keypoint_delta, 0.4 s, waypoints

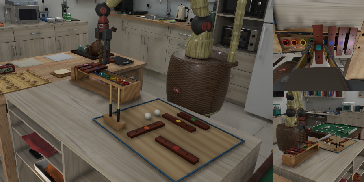R -173 420 1475, 0 100 0, -76 1 65, 33. Base. Camera 607, 2 38 92, 100 -5 0

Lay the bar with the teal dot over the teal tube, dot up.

R489523512473500524522499481 B500500500
